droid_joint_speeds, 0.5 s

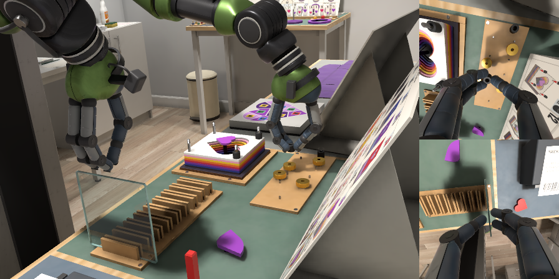R joints 4 -9 106 36 -97 91, 407 -188 167, 0 -7 -100, 0 -100 7, 7, tips 0 -13 145, 12 11 147, -12 11 147. L joints -9 9 70 -11 -44 -161, 555 163 71, -7 -1 -100, 99 8 -7, 4, tips 0 11 145, 12 -10 146, -12 -10 146. Torso joints 827. Base. Camera 850 -637 414, -48 80 -36, 87 49 -8

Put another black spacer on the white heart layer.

[0.00, 0.01, -0.01, 0.00, 0.00, 0.00, 0.95, 0.000, 0.000, 0.000, 0.000, 0.000, 0.000, 0.000, 0.000, 0.000, -0.40, -0.61, 0.78, -0.23, -0.27, 0.43, 1.00, 0.000, 0.000, 0.000, 0.000, 0.000, 0.000, 0.000, 0.000, 0.000, 0.000, 0.000, 0.000, 0.000]
